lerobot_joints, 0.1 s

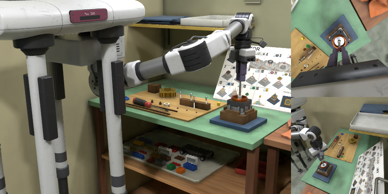R joints 83 107 -79 86 -73 103 -145, 665 -329 973, -1 0 -100, -48 -88 0, 14. Torso joints 520. Base. Camera -696 -983 1309, 73 62 -27, 64 -77 -2
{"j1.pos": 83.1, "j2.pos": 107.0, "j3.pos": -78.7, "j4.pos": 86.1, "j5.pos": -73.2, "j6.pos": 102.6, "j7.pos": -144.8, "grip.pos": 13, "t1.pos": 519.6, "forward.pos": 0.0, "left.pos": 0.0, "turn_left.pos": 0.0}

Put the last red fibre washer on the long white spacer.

{"j1.pos": 83.2, "j2.pos": 106.5, "j3.pos": -79.0, "j4.pos": 86.7, "j5.pos": -73.6, "j6.pos": 102.1, "j7.pos": -144.6, "grip.pos": 8, "t1.pos": 519.6, "forward.pos": -0.1, "left.pos": -0.2, "turn_left.pos": 0.0}
